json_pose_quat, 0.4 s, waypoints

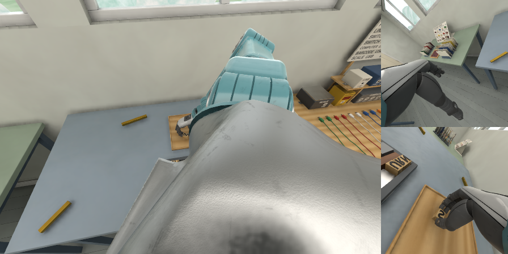R 241 -522 32, 0 0 -100, 97 25 0, 23, tips 15 28 124, 24 67 126, 7 66 125. L 407 309 380, 0 0 -100, -100 0 0, 96, tips 15 12 123, 21 -106 124, 4 -106 125. Base. Head -70 51. Camera 48 -72 686, 22 -60 -77, -94 -34 0
{"right": {"position": [0.241, -0.522, 0.032], "rotation": [0.001, -0.611, -0.792, 0.002], "gripper": 0.023, "thumb": [0.015, 0.028, 0.124], "index": [0.024, 0.067, 0.126], "middle": [0.007, 0.066, 0.125]}, "left": {"position": [0.407, 0.309, 0.380], "rotation": [0.000, -0.707, 0.707, 0.000], "gripper": 0.096, "thumb": [0.015, 0.012, 0.123], "index": [0.021, -0.106, 0.124], "middle": [0.004, -0.106, 0.125]}, "base": [0.000, 0.000, 0.000], "head": [-1.219, 0.883]}

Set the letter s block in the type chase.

{"right": {"position": [0.238, -0.513, 0.062], "gripper": 0.009, "thumb": [0.016, 0.040, 0.121], "index": [0.023, 0.060, 0.123], "middle": [0.007, 0.058, 0.122]}, "left": {"position": [0.407, 0.310, 0.380]}}
